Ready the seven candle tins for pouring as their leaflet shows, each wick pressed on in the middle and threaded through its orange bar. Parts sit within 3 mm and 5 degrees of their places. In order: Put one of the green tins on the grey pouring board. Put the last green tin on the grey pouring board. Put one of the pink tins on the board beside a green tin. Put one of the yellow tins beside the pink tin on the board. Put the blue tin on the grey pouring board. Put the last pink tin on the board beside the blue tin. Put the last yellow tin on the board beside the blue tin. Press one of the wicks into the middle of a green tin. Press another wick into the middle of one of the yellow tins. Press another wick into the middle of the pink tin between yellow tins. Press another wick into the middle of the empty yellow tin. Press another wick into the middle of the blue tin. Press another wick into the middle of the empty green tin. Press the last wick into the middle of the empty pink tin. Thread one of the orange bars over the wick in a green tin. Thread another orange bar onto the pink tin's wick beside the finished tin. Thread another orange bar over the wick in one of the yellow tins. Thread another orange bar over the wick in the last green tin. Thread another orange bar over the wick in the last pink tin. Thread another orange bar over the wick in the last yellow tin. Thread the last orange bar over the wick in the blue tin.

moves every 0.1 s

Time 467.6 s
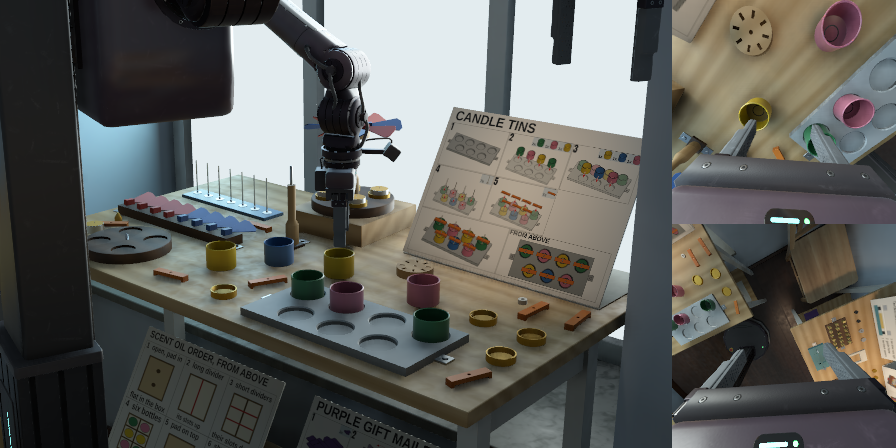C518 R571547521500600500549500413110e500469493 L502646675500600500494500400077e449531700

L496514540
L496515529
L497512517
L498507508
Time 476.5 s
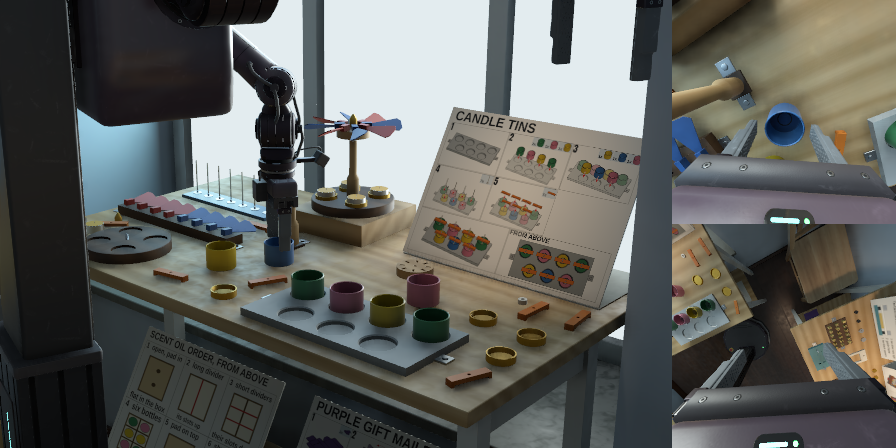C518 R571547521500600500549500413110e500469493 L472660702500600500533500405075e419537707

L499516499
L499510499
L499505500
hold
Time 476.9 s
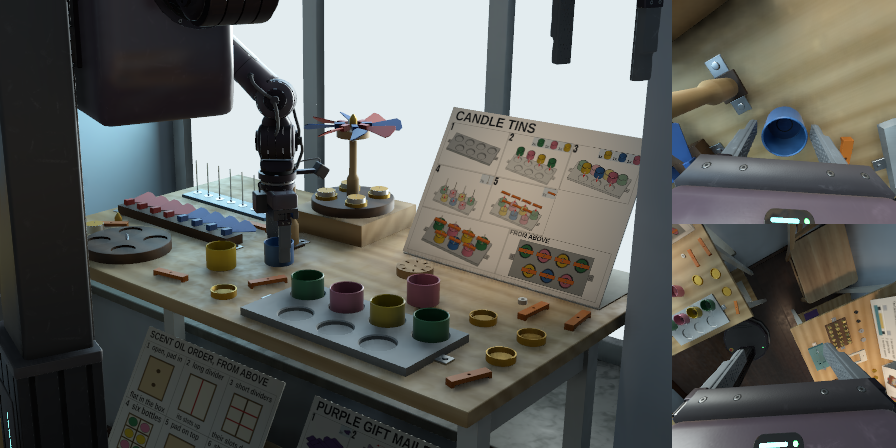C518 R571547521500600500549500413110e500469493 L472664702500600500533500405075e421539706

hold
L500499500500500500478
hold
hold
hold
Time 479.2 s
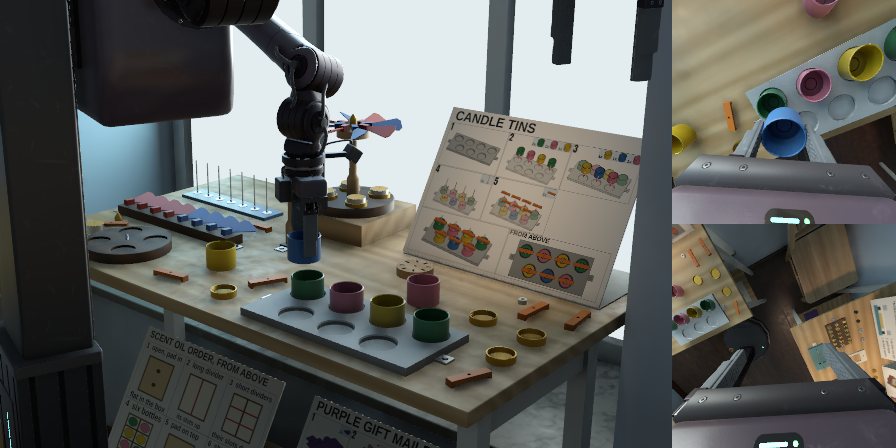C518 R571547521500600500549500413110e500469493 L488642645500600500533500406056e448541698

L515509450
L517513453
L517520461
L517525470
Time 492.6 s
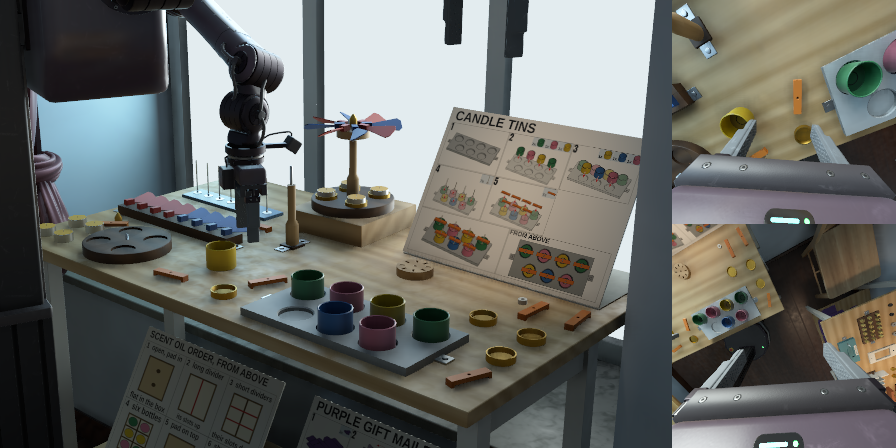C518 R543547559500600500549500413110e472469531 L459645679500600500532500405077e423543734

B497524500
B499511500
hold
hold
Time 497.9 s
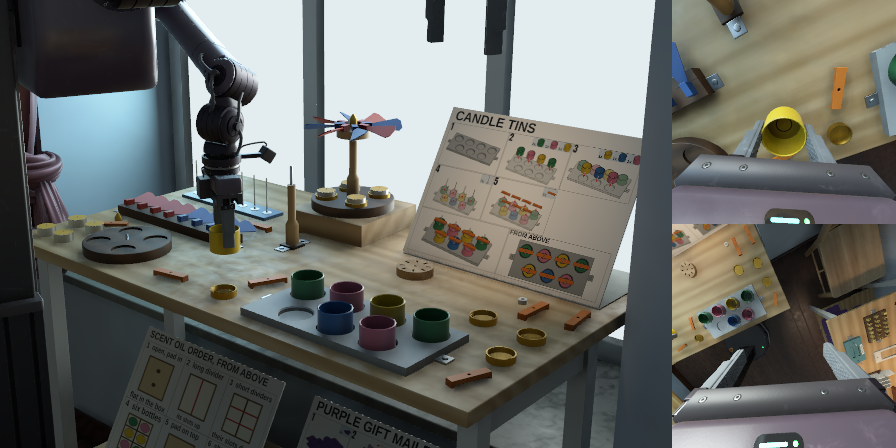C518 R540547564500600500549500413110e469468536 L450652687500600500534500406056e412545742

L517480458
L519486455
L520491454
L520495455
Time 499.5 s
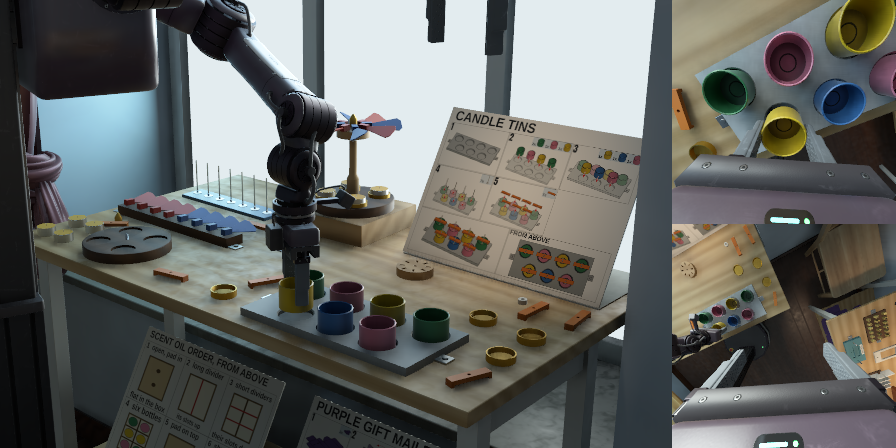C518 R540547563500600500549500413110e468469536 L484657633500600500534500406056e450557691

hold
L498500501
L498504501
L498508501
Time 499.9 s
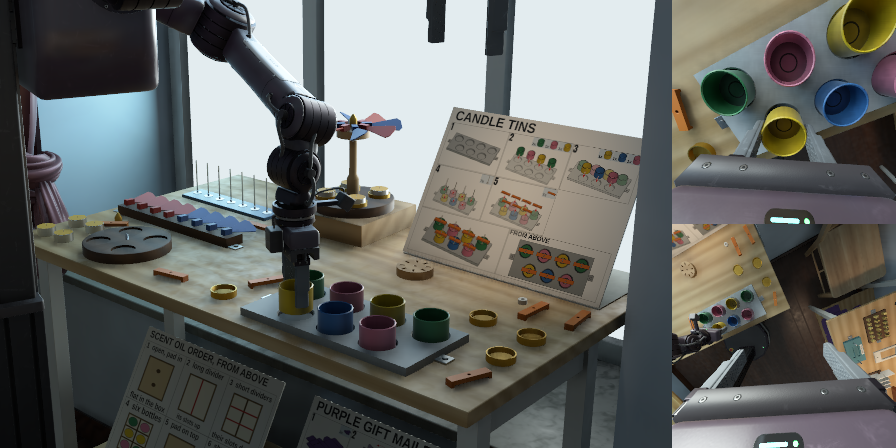C518 R540547563500600500549500413110e468469536 L484659633500600500534500406056e450557690

L498509501
L498508501
L499505500
L499504500500500500519
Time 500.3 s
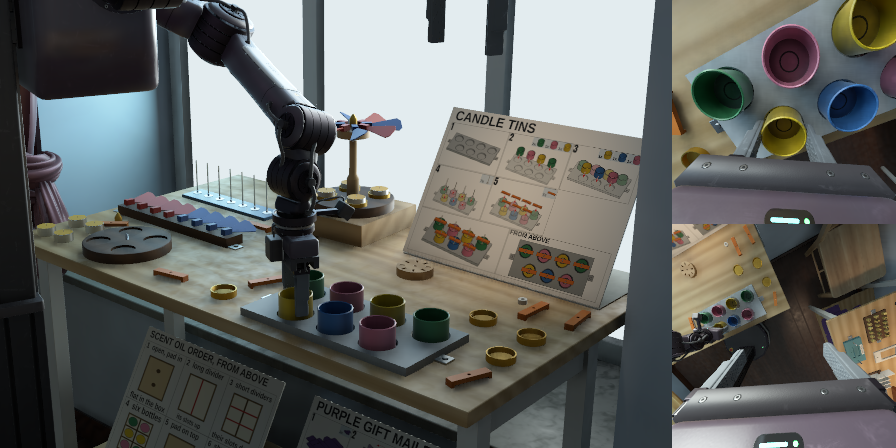C518 R540547563500600500549500413110e468469536 L484662633500600500534500406056e449559689

hold
hold
hold
hold
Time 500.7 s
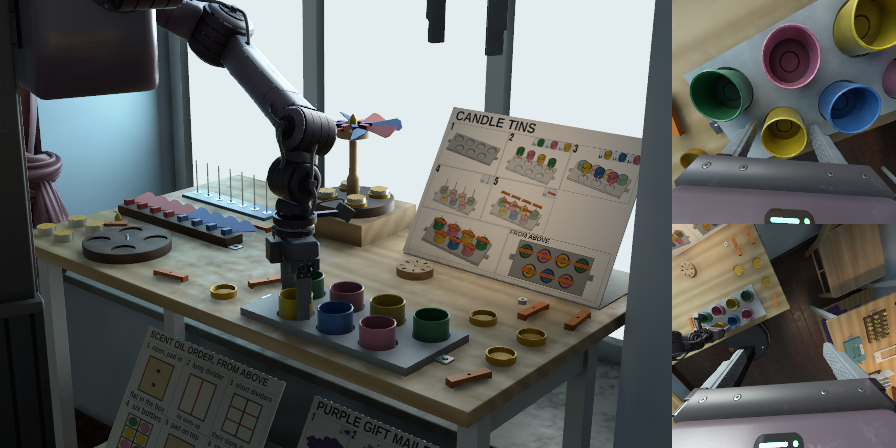C518 R540547563500600500549500413110e468469536 L484663633500600500534500406075e449559689

hold
hold
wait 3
L499489501
L498478501500500500460
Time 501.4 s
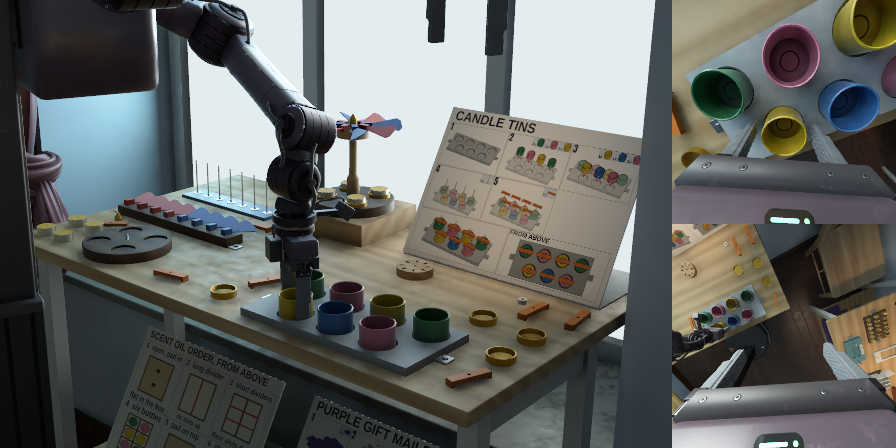C518 R540547563500600500549500413110e468469536 L484661633500600500534500406075e449559690

L497470505500500500460
L495466511500500500460
L491465522500501500500e500480529
L487468534500502500460e498472536
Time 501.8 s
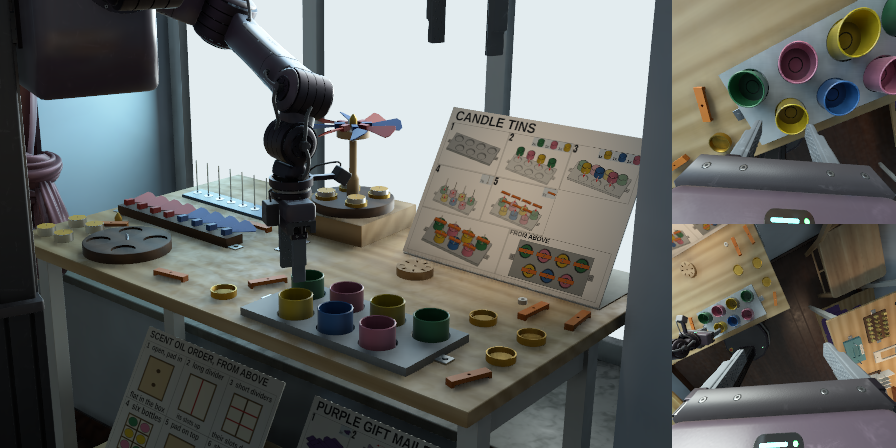C518 R540547563500600500549500413110e468469536 L482647638500600500533500406054e450552699

L485474543500502500467e495466540
L484481547500502501500e490468540
L484486549e483477539
L485489550500502501500
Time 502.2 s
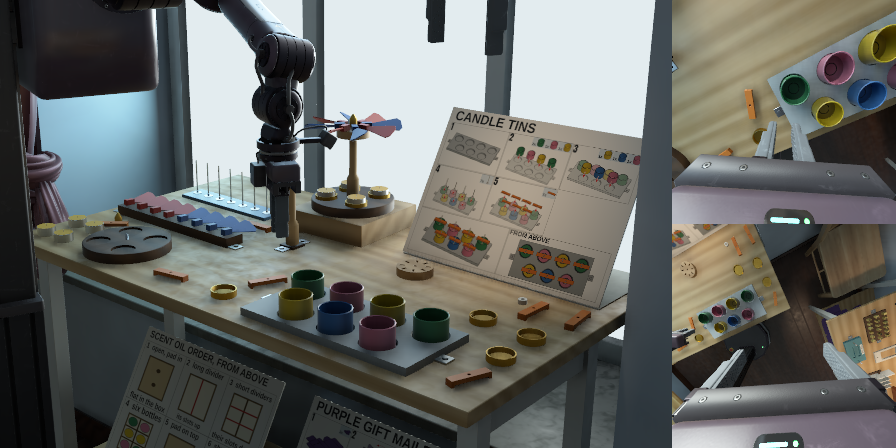C518 R540547563500600500549500413110e468469536 L476637658500600500531500405021e444539718

L485493550
L486494550500502500500
L487495551500502500500
L488495552500502500500
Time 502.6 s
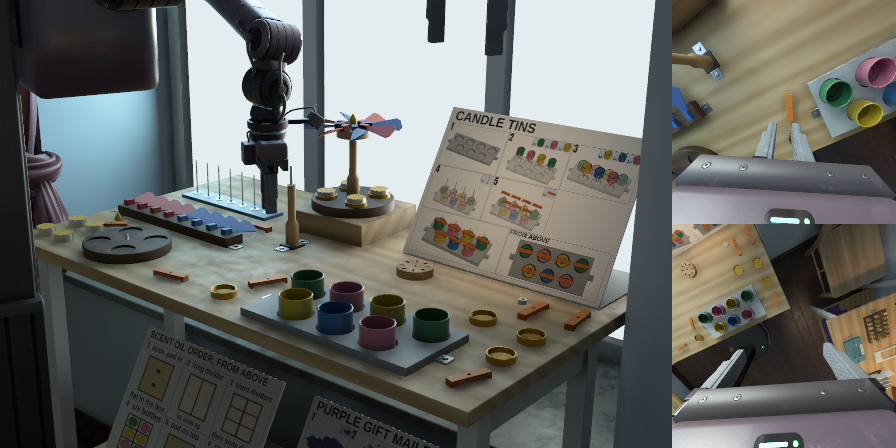C518 R540547563500600500549500413110e468469536 L470634681500600500528500404021e430533734

L489496552500502500500
L490496552500502500500
L490497551500502500500
L490497552500502500500
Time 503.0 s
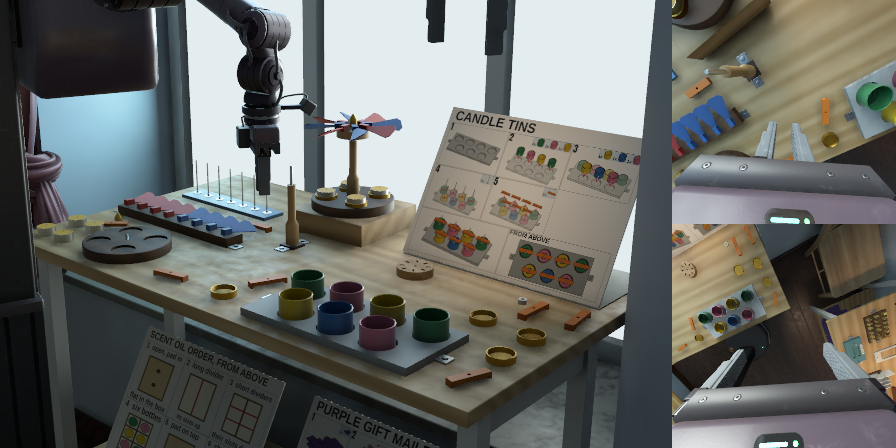C518 R540547563500600500549500413110e468469536 L465633704500600499524499403021e414529744

L491497552500502500500
L491496552500502500500
L491497552501502500500
L490497552501502500500
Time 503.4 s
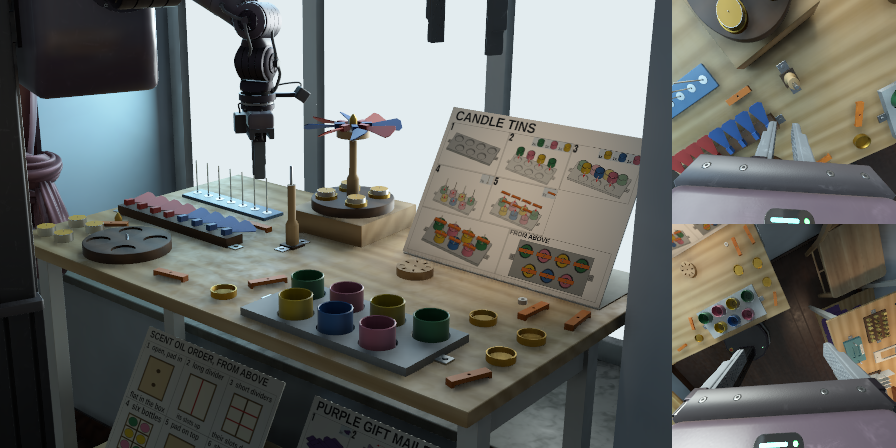C518 R540547563500600500549500413110e469469536 L462632727500600500521500402021e401526749

L490496552500502500500
L489496551500502500500
L488495551
L487494550501502500500
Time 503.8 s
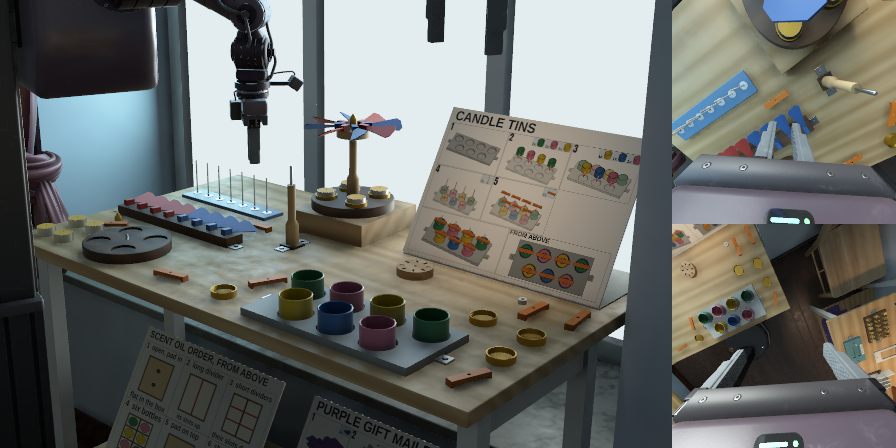C518 R540547564500600500549500413110e469469536 L457630750500600499519499402021e392525750

L486494550e494493501
L484494549500502500500
L482492549500502500500
L479492547500502500500
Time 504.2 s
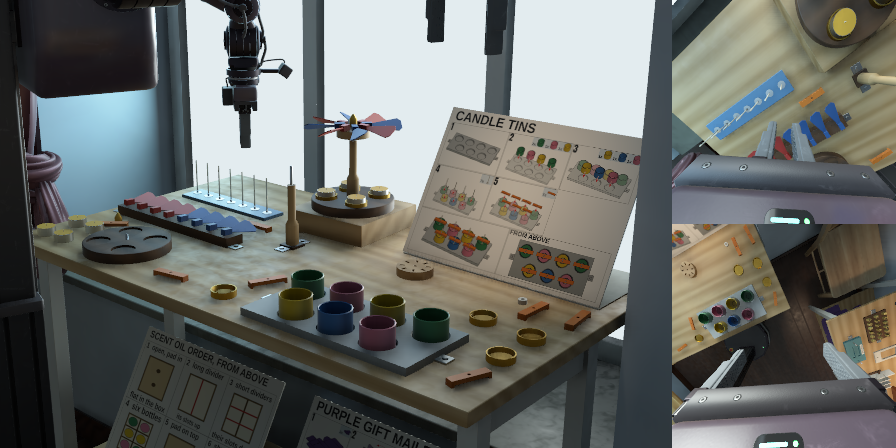C518 R540547564500600500549500413110e469469536 L450627772500600499515499401021e388523751

L477491546501502500500
L475491545501502500500
L472493543500502500500
L469496541500502500500
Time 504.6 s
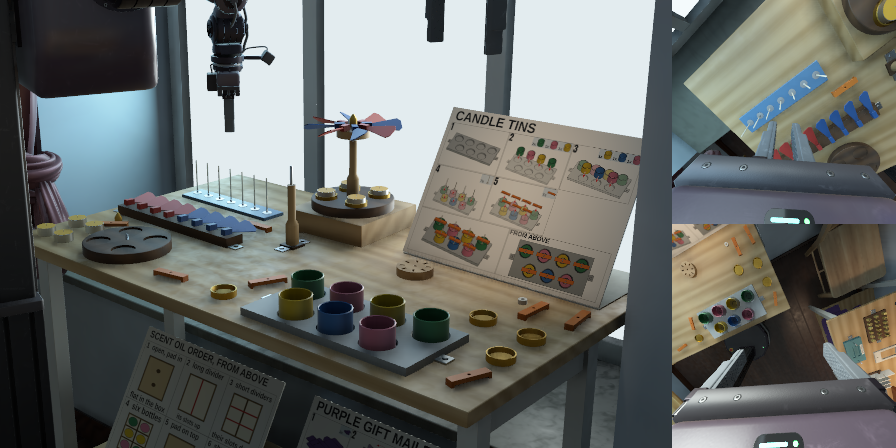C518 R540547564500600500549500413110e468469536 L439624793500600499512499401021e386522751

L466503539501502500500
L465510535501502500500
L468519527500502500500
L472526518
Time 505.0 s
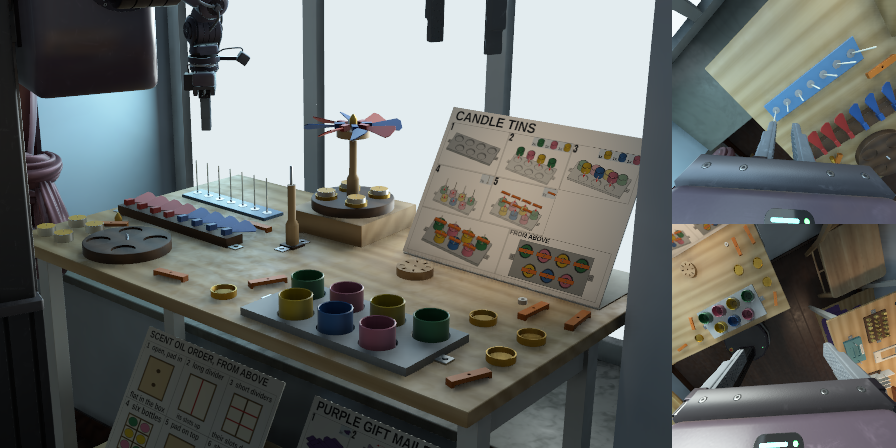C518 R540547564500600500549500413110e469469536 L424629808500600499509499400021e388527751

L481524510501501500500
L489517504501501500500
L495508500
L498502498
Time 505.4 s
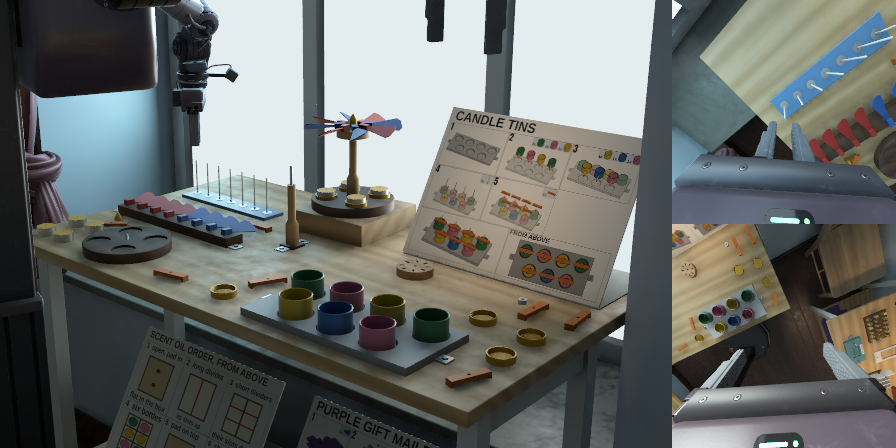C518 R540547564500600500549500413110e469469536 L418637812500600499508499400021e390532750

hold
hold
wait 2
L500498498
hold
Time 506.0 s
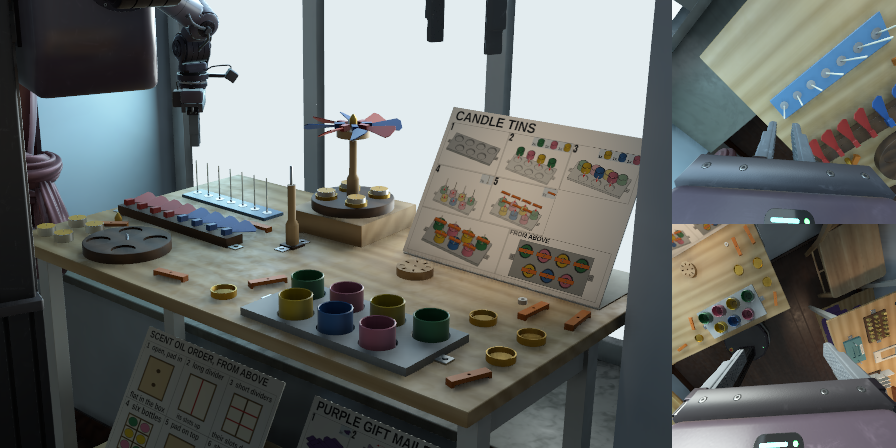C518 R540547564500600500549500413110e469469536 L419637811500600500508500400021e390532750

L499498498
hold
hold
hold
L500510498
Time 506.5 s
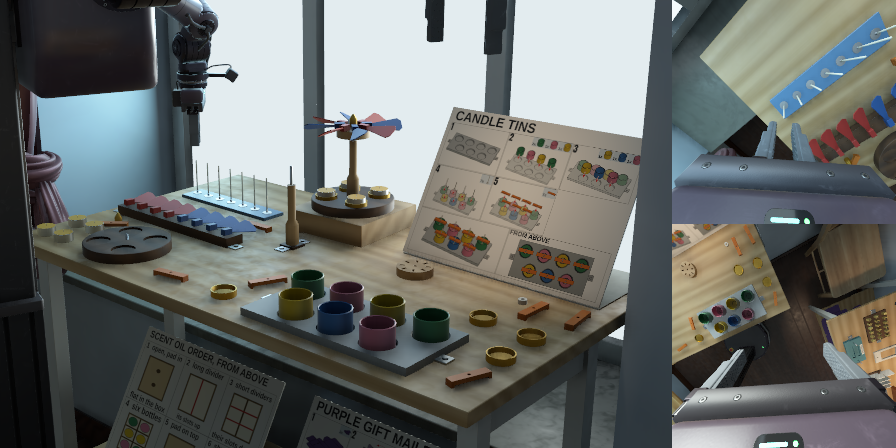C518 R540547564500600500549500413110e469469536 L419638811500600500508500400021e389532750

L500522498
L499528498
L499528499
L499523499
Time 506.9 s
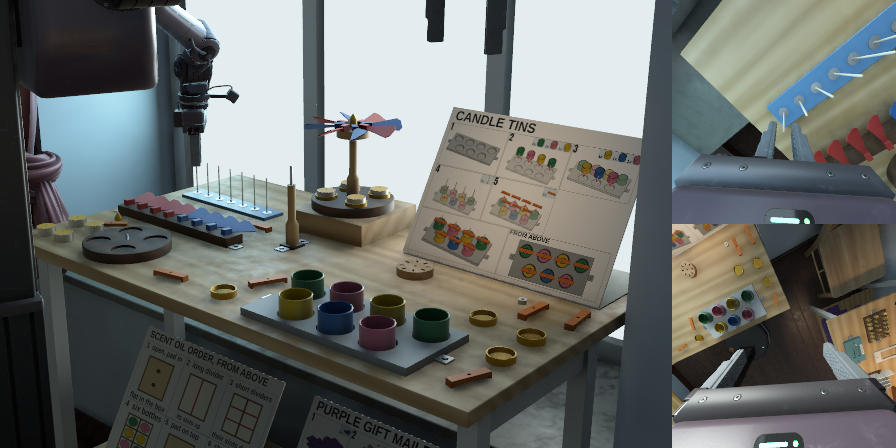C518 R540547564500600500549500413110e469469536 L419650811500600499508499400021e396541748

L499515498
L499507498
hold
hold
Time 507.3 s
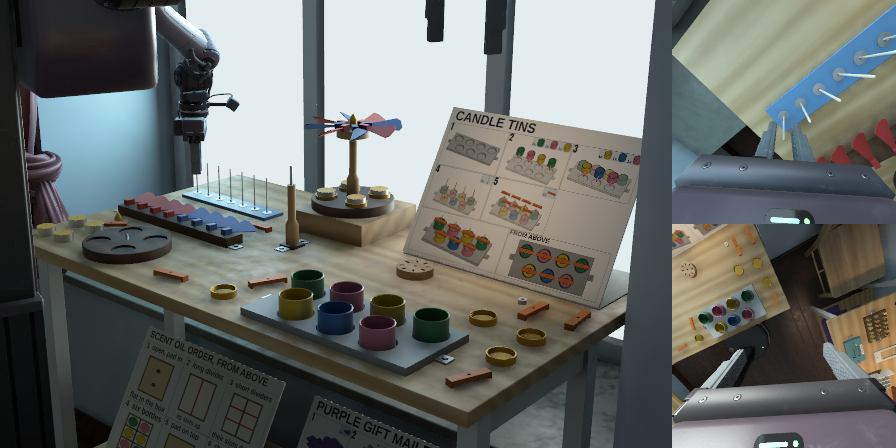C518 R540547564500600500549500413110e468469536 L419653811500600500508500400021e398545746

L499498498500500500480
hold
hold
hold
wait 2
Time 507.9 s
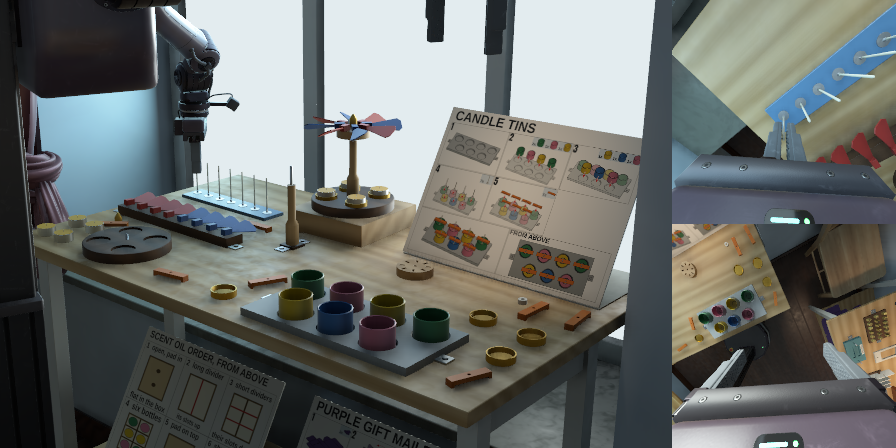C518 R540547564500600500549500413110e469469536 L419653811500600500508500400003e398545746

hold
hold
hold
hold
L499488499
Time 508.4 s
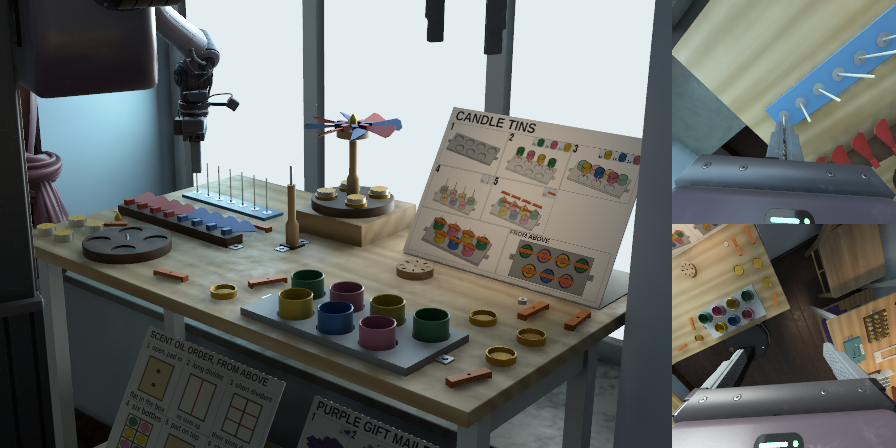C518 R540547564500600500549500413110e469469536 L419653811500600499508499400002e398545746

L500476499
L501463498
L502454497
L507449495e486473504
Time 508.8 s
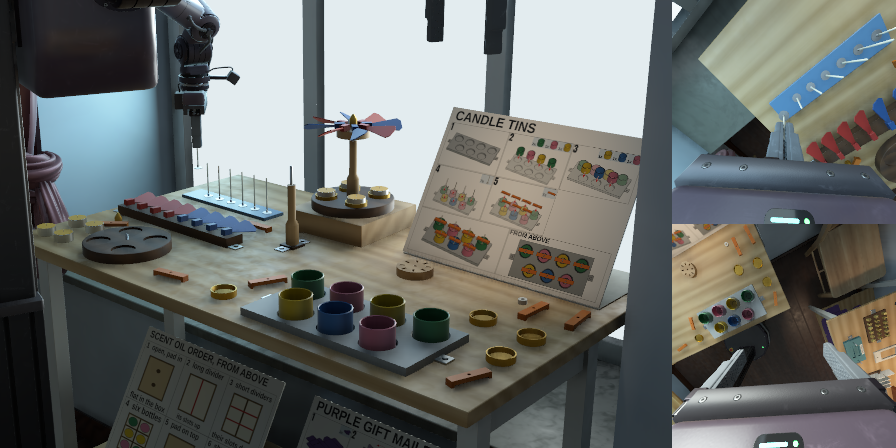C518 R540547564500600500549500413110e468468536 L420636811500600500508500400002e390533750

L513451492
L520460487
L527472481
L532487472
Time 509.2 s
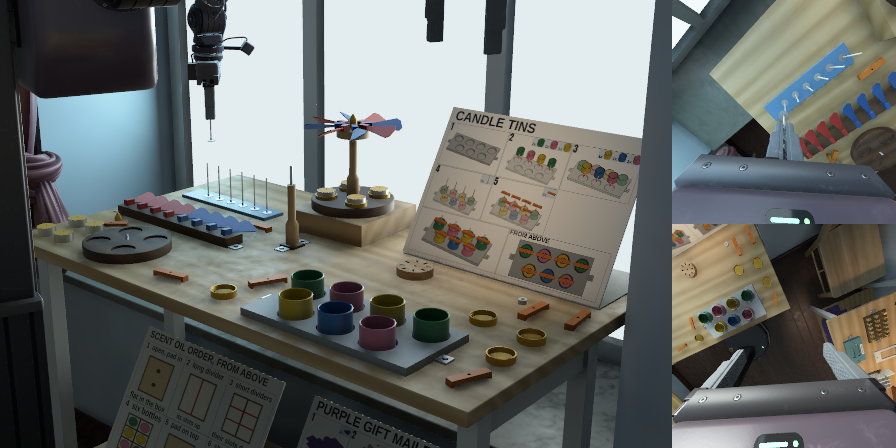C518 R540547564500600500549500413110e469469536 L430621805500600500508500400002e386524751

L534498464
L532504459
L528505456
L524505453
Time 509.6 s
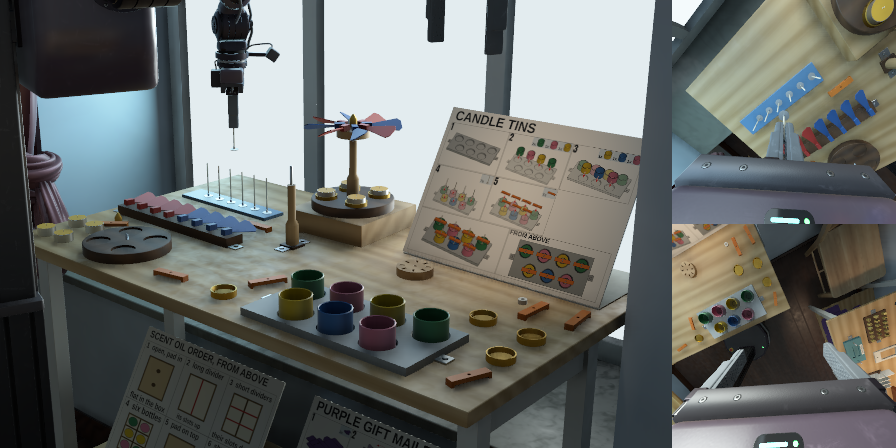C518 R540547564500600500549500413110e468469536 L444623786499600500508500400002e386524751

L522504451
L520502450
L518501450
L516500450e510499500
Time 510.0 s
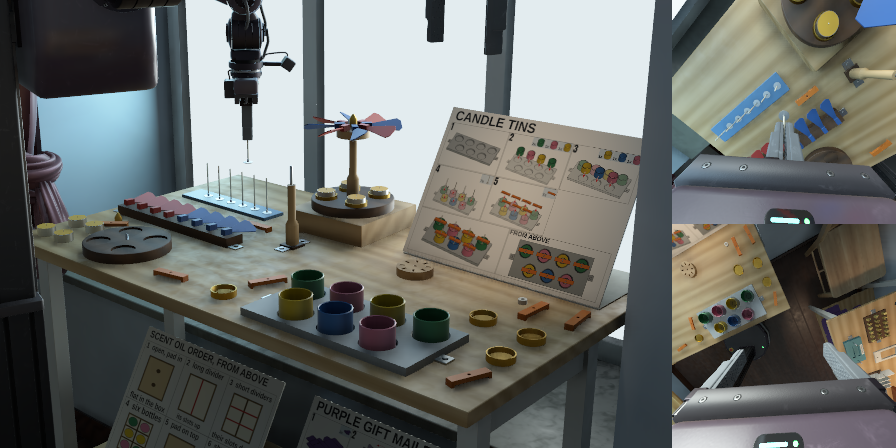C518 R540547564500600500549500413110e469469536 L454624764500600500508500400002e387524751

L515500449e513498499
L514499449
L513499449
L513499449
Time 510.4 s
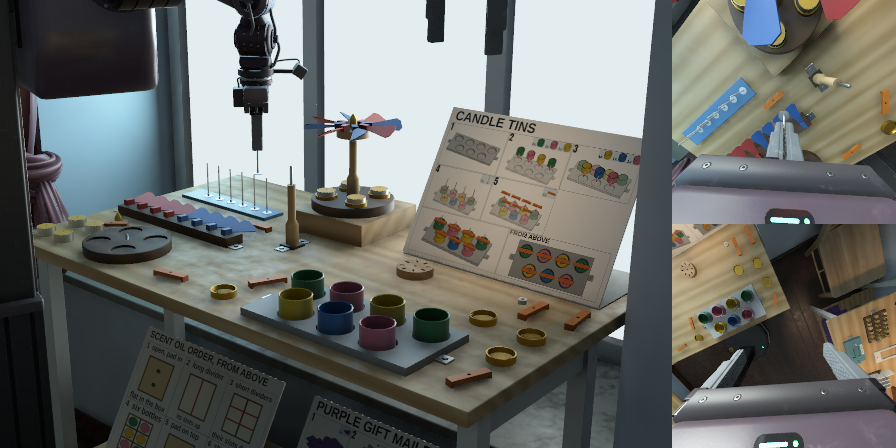C518 R540547564500600500549500413110e468469536 L460624742500600500508500400002e392524750

L513499449
L513500449
L512500449e530501493
L512500448
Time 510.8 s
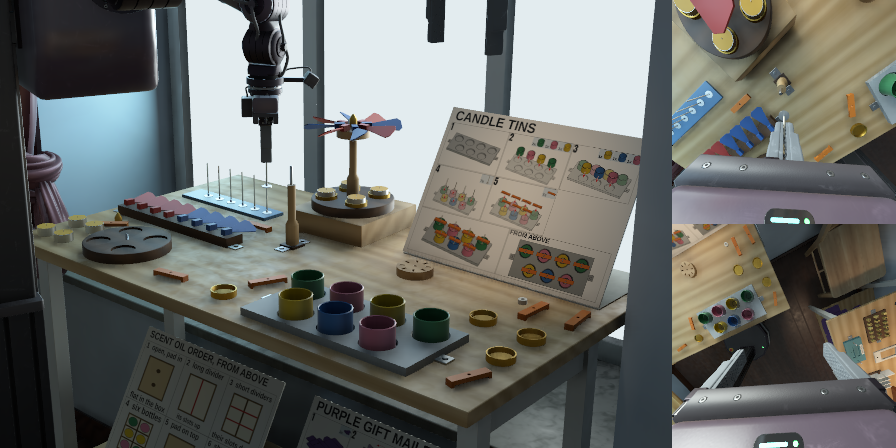C518 R540547564500600500549500413110e468469536 L467624719500600500508500400002e403526748

L512500449
L512502449
L513503449
L513504450
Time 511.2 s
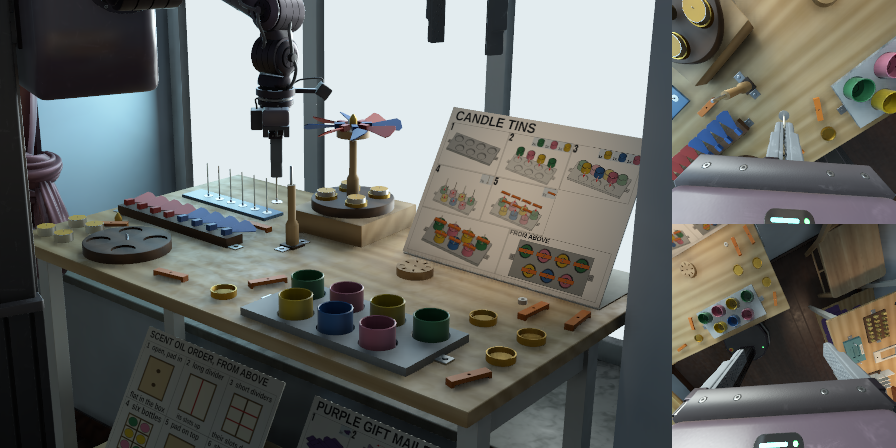C518 R540547563500600500549500413110e468469536 L473625696499600500508500400002e419529742

L513506451
L513508451
L514510451e536508468
L515512452e534511464
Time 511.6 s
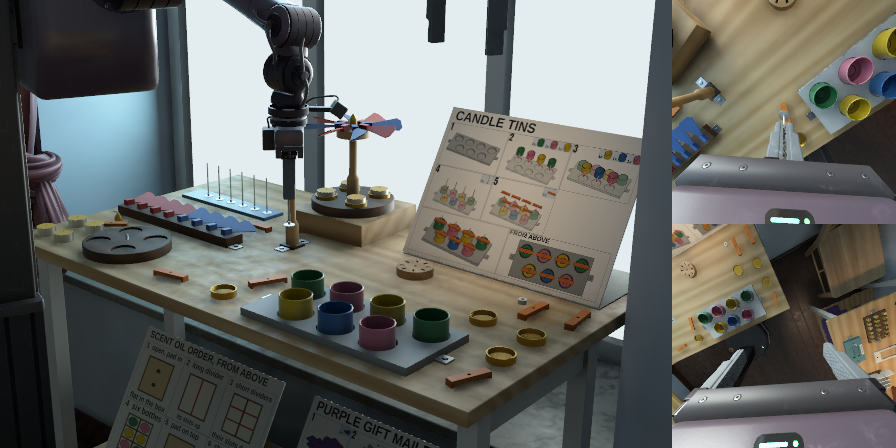C518 R540547563500600500549500413110e468469536 L480629674499600500508500400002e436533730

L515515454e530515462
L514518458e526514462
L513520464e520515465
L509518475
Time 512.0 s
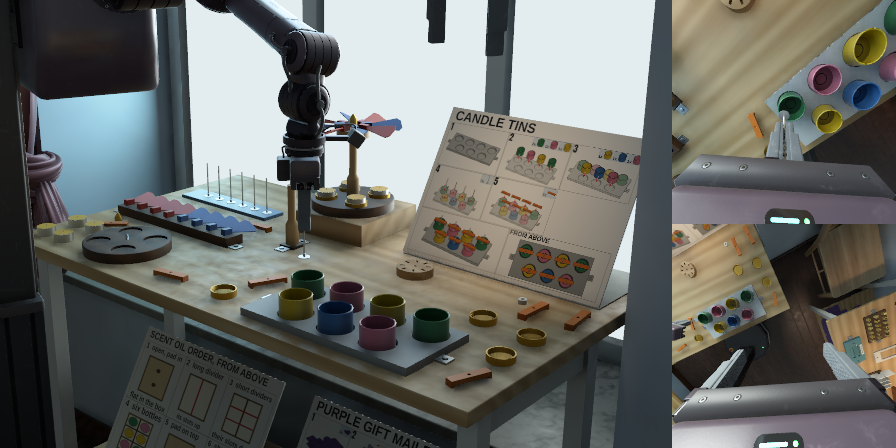C518 R540547563500600500549500413110e468469536 L487638656499600500508500400002e447539713

L505514485
L501507494
hold
hold
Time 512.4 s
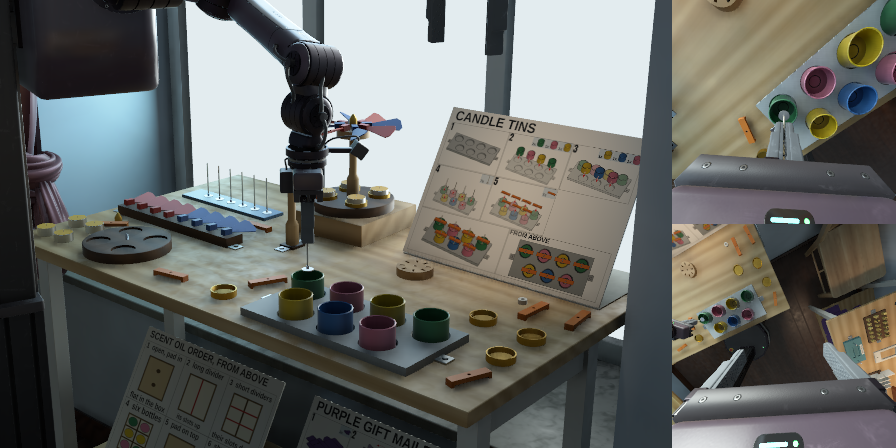C518 R540547563500600500549500413110e468469536 L488641654500600500508500400002e449542709

hold
hold
hold
L499499501
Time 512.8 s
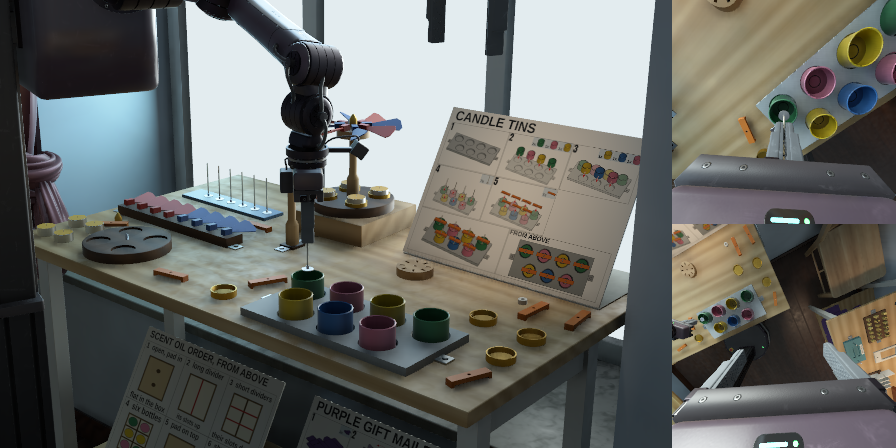C518 R540547563500600500549500413110e468469536 L488641654500600500508500400002e449542709

L499500502
hold
hold
L498499500
hold
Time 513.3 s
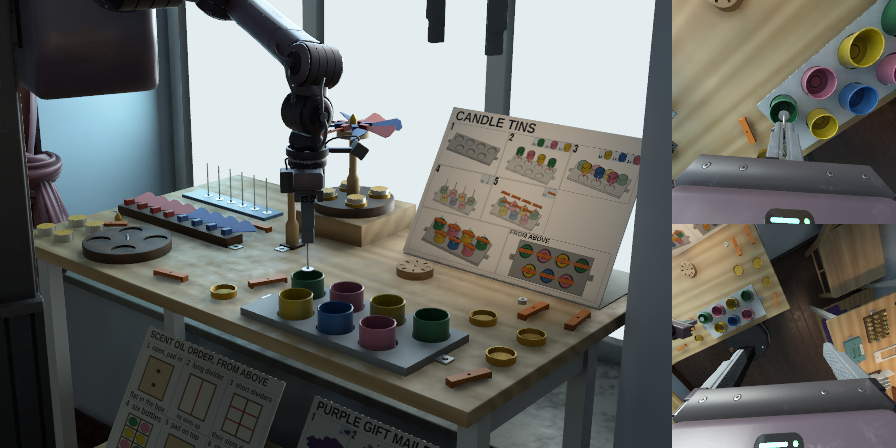C518 R540547563500600500549500413110e468469536 L488641654500600500508500400002e449542709

L498503500
L499510501
L499516501
L498520501
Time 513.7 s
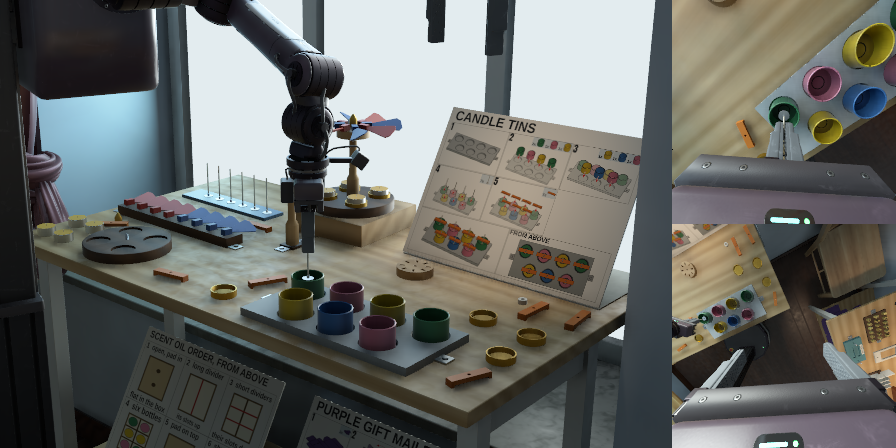C518 R540547563500600500549500413110e468469536 L488646654499600500508500400002e449544708

L498519500
L499515500
L499511500
L498509501
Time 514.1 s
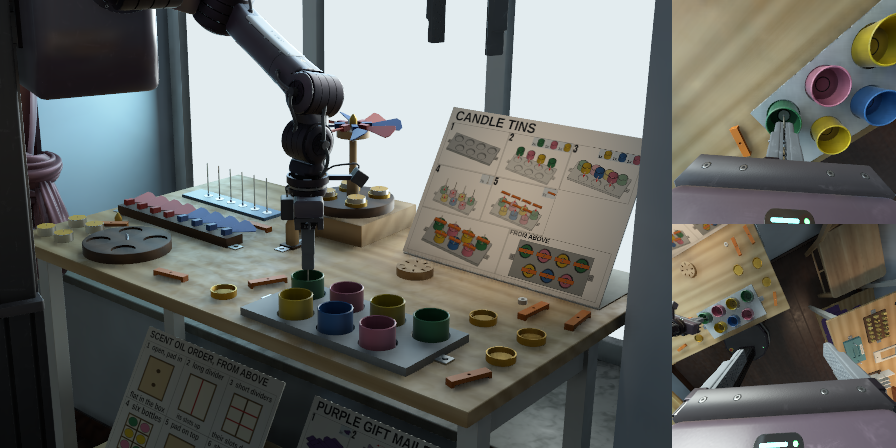C518 R540547563500600500549500413110e468469536 L488653654500600500508500400002e448548706

L498506501
hold
L499505501500500500518
hold
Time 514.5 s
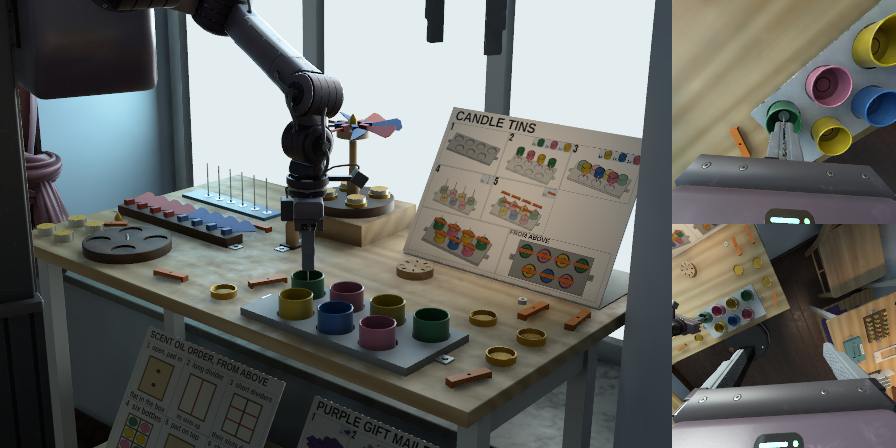C518 R540547563500600500549500413110e469469536 L488653654500600500508500400002e448548706

hold
L498504500
hold
hold
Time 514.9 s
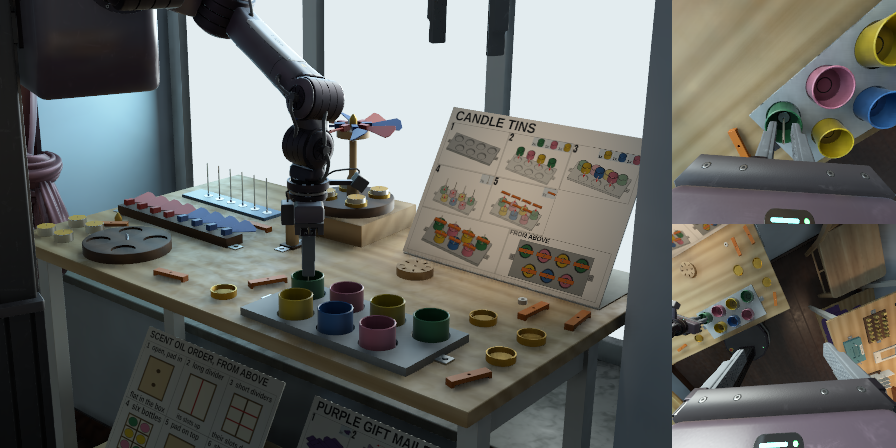C518 R540547563500600500549500413110e468469536 L488655654499600500508500400020e448549705

hold
hold
L499499501
hold
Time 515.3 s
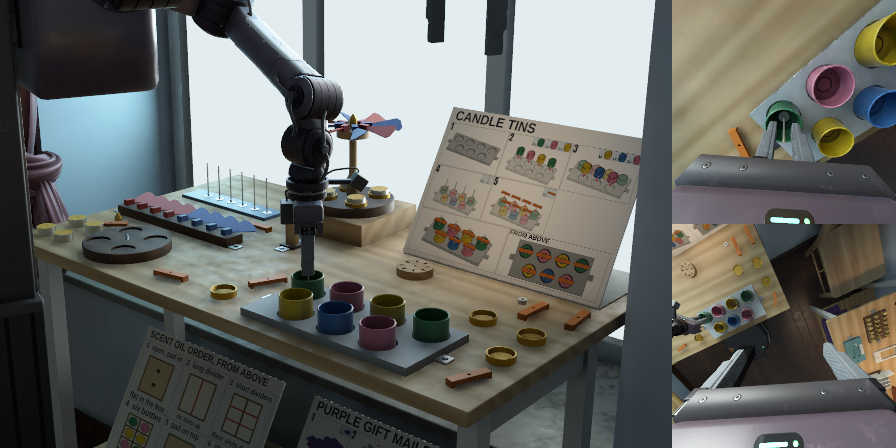C518 R540547563500600500549500413110e468469536 L488654654500600500508500400020e448549706

hold
L499488500
L498476500
L497469502
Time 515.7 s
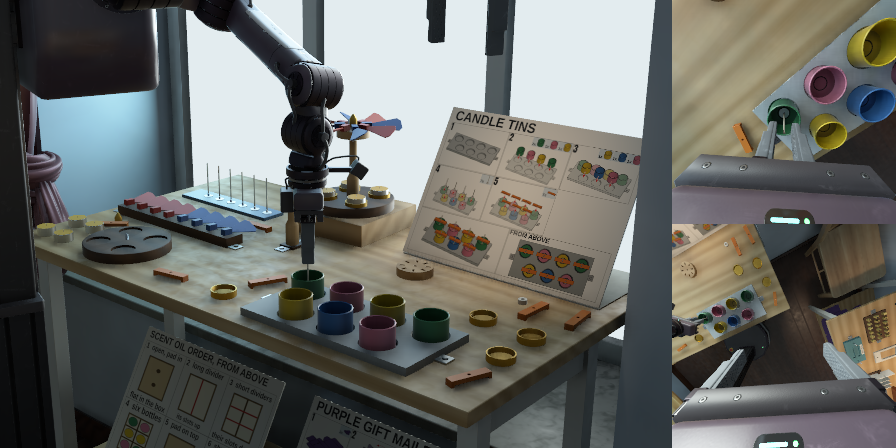C518 R540547563500600500549500413110e468469536 L488647654500600500508500400020e448547707

L496466506
L493467519
L488470532
L484476542
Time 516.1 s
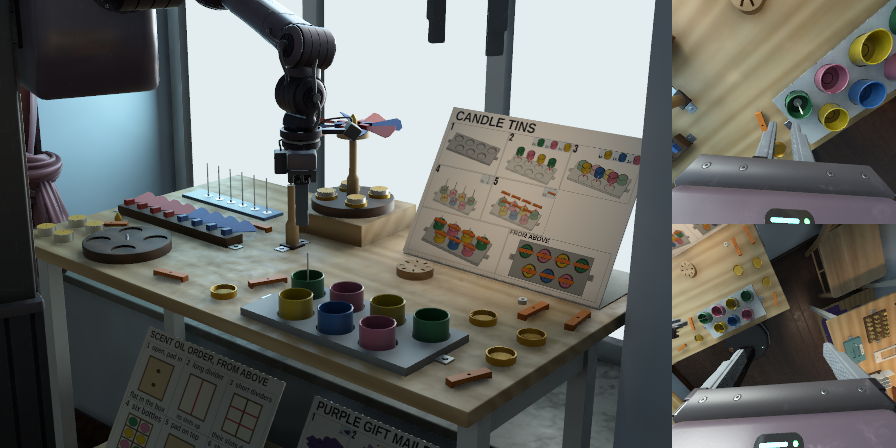C518 R540547563500600500549500413110e468469536 L484633664500600500508500400020e445539718

L482483547
L482487550
L482490551e470484531
L483493551e468486528
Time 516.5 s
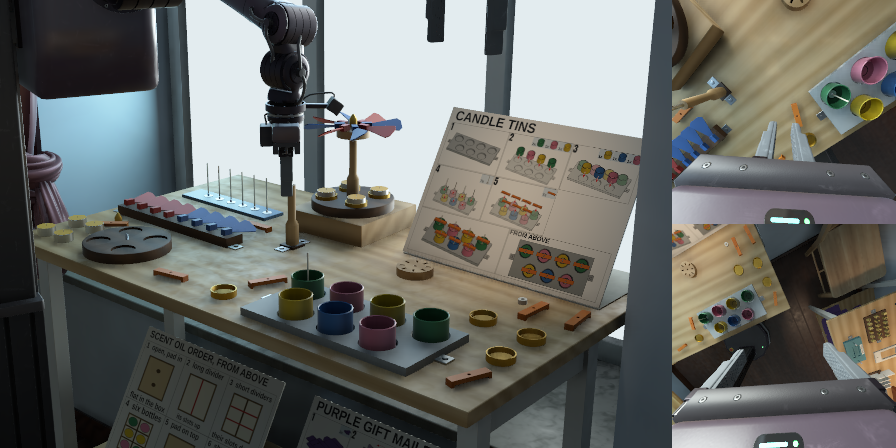C518 R540547564500600500549500413110e468469536 L477628687500600500507500400020e431532734

L483494550
L483496551
L483497552
L483498552
